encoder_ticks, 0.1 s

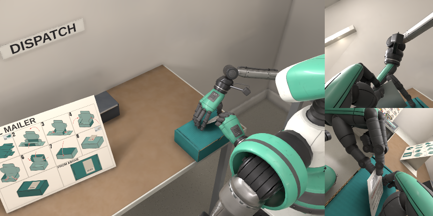R joints 55 43 -62 99 90 -68 -47, 433 -65 84, -1 1 -100, -3 100 1, 96, tips 15 -9 124, 21 103 125, 4 103 125, -13 104 122, -28 102 103. L joints 15 26 -75 121 103 67 -86, 374 -59 152, 84 -26 -47, -50 -5 -86, 0, tips 17 -46 121, 16 -55 126, 7 -45 62, -10 -43 56, -22 -42 51. Torso joints 327. Base. Camera -209 762 1137, 54 -48 -69, -65 -76 1
2670,2532,1348,3176,3077,1276,1510,96,15,-9,124,21,103,125,4,103,125,-13,104,122,-28,102,103,2216,2340,1193,3428,3218,2816,1071,0,17,-46,121,16,-55,126,7,-45,62,-10,-43,56,-22,-42,51,327,0,0,2048

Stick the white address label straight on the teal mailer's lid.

2674,2525,1344,3161,3072,1271,1508,95,15,-9,123,21,103,125,2,99,127,-12,104,122,-28,103,103,2218,2338,1196,3427,3222,2814,1068,0,18,-55,117,18,-45,122,7,-45,62,-11,-43,55,-21,-41,51,326,0,0,2048
